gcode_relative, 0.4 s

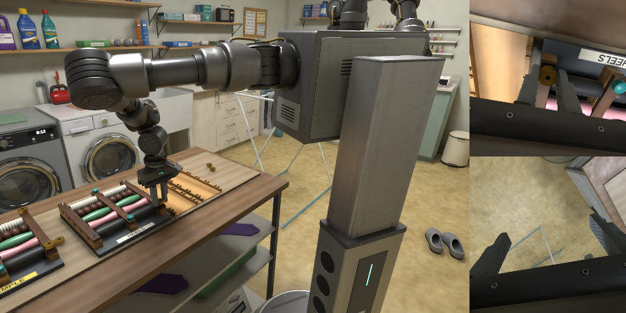R 339 -187 453, 0 0 -100, 0 100 0, 110. L 217 522 79, 0 0 -100, -44 90 0, 23. Base. Camera -610 589 582, 85 -34 -40, -36 -93 1

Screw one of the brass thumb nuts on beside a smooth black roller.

T2 G91 G1 X-0.8 Y0.5 Z0.0 A0.0 B-0.1 C-49.0 S0.0
